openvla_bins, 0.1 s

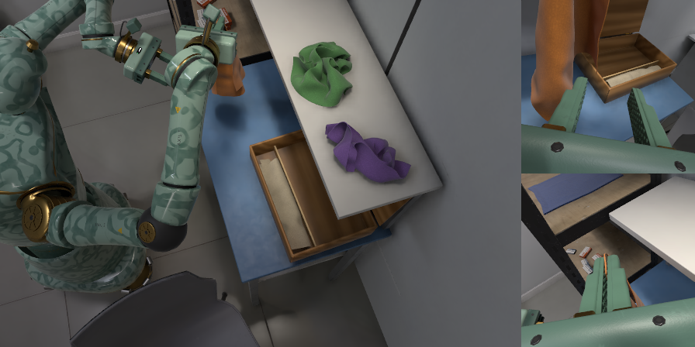R -89 -317 900, 16 -69 70, 99 16 -6, 2. L -200 -241 1056, 89 41 19, -32 87 -38, 45. Base. Camera 1144, 0 -40 -92

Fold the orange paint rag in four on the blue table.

128 128 128 128 128 128 3 128 128 128 128 128 127 103 128 128 128
